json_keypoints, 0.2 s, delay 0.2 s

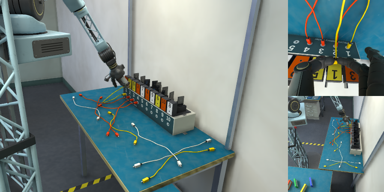R 817 191 935, 48 -15 -86, 29 96 -1, 6, tips 0 -16 159, 30 96 176, 0 13 161, -30 96 176. Camera -370 -868 1493, 74 56 -37, 61 -79 4
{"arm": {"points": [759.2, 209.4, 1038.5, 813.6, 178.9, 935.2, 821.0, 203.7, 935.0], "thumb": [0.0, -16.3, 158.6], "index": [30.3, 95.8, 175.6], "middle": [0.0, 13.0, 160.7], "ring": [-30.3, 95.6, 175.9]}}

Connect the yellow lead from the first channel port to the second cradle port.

{"arm": {"points": [774.0, 203.0, 1036.7, 830.9, 178.9, 933.3, 835.6, 198.3, 933.3], "thumb": [0.0, -0.3, 148.6], "index": [30.3, 95.4, 176.3], "middle": [0.0, -12.1, 143.7], "ring": [-30.3, 95.2, 176.3]}}
